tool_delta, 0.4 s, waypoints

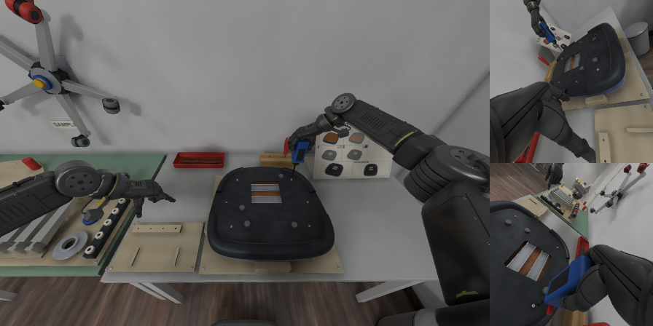R 208 383 494, -4 100 0, -98 -4 19, 37, tips 5 12 104, 17 60 105, 3 64 106, -10 65 102, -23 57 92. L -267 433 278, 0 100 0, -85 0 -53, 60, tips 13 10 103, 13 -88 104, 5 -37 63, -9 -34 56, -18 -33 50. Base. Head 0 42. Camera 1443, 0 67 74, 100 0 0

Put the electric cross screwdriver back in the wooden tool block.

R491510469500498524485t499524494i500489497m500491497r500494499l500500500 L500500500500500500501t500499500i500499500m500500500l500500500 B500500500
